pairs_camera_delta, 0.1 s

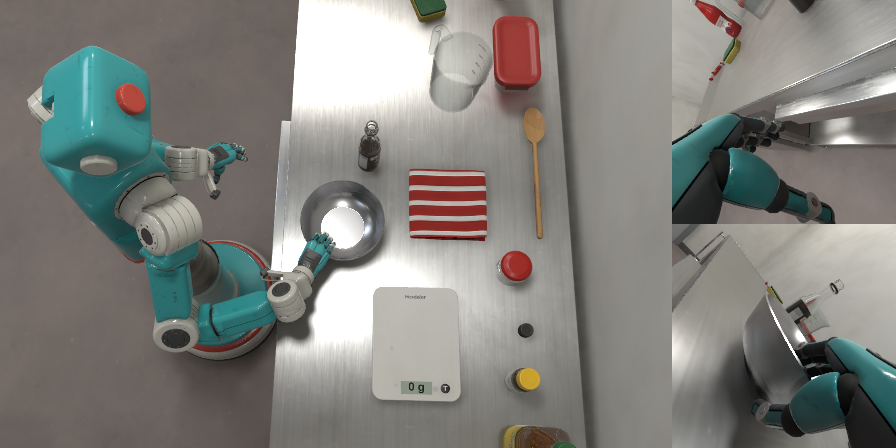R -37 47 1273, 22 -13 97, 40 -89 -21, 30, tips 10 12 82, 14 51 83, 3 53 83, -8 52 80, -18 53 72. L -221 -115 1310, 1 30 96, -73 65 -20, 63, tips 10 8 81, 14 -69 82, 3 -70 83, -8 -70 80, -19 -69 68. Camera 2162, -1 -30 -95

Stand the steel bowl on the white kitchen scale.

R: position x=+0 y=+0 z=+0 grip=-7 thumb thumb_x=+0 thumb_y=+4 thumb_z=+0 index index_x=+0 index_y=-5 index_z=+0 middle middle_x=+0 middle_y=-5 middle_z=+0 ring ring_x=+0 ring_y=-5 ring_z=+0 little little_x=+0 little_y=-4 little_z=+0 | L: position x=+0 y=+0 z=+0 rotation rx=+0.0 ry=+0.1 rz=+0.0
